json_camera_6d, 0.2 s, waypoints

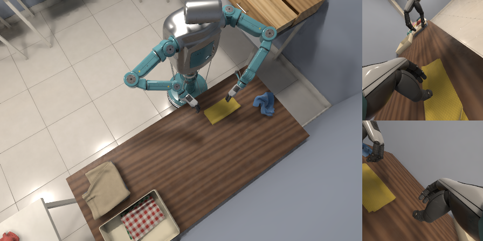R 98 -83 1378, 24 50 83, 68 53 -51, 33, tips 15 23 124, 21 70 126, 4 71 125. L 363 -175 1480, -6 35 94, 65 -69 30, 32, tips 15 -23 124, 21 -70 125, 4 -70 125. Base. Camera 1487, 0 -29 -96
{"right": {"position": [0.098, -0.083, 1.378], "rotation": [0.693, -0.690, 0.209, 0.678, 0.526, -0.513], "gripper": 0.033, "thumb": [0.015, 0.023, 0.124], "index": [0.021, 0.070, 0.126], "middle": [0.004, 0.071, 0.125]}, "left": {"position": [0.363, -0.175, 1.480], "rotation": [-0.754, -0.629, 0.189, 0.654, -0.695, 0.298], "gripper": 0.032, "thumb": [0.015, -0.023, 0.124], "index": [0.021, -0.070, 0.125], "middle": [0.004, -0.070, 0.125]}, "base": [0.000, 0.000, 0.000]}

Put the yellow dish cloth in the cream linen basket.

{"right": {"position": [0.098, -0.083, 1.378], "rotation": [0.693, -0.690, 0.209, 0.678, 0.526, -0.513], "gripper": 0.033, "thumb": [0.015, 0.022, 0.125], "index": [0.021, 0.070, 0.126], "middle": [0.004, 0.071, 0.126]}, "left": {"position": [0.358, -0.167, 1.484], "rotation": [-0.733, -0.652, 0.196, 0.679, -0.677, 0.286], "gripper": 0.050, "thumb": [0.015, -0.012, 0.124], "index": [0.021, -0.082, 0.125], "middle": [0.004, -0.082, 0.125]}, "base": [0.000, 0.000, 0.000]}
